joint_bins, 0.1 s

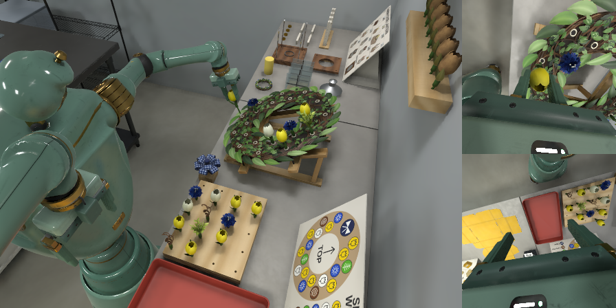R joints 132 42 -79 116 -100 137 -148, 307 -164 432, 0 0 -100, 0 100 0, 110. L joints 130 118 -113 97 112 -98 -79, 295 649 153, 34 -1 -94, 94 1 34, 34. Torso joints 360. Base. Camera 662 -338 971, -24 62 -75, 94 35 -1

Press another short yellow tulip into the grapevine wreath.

128 128 128 128 128 128 128 255 128 128 126 128 126 130 127 66 128 128 128 128
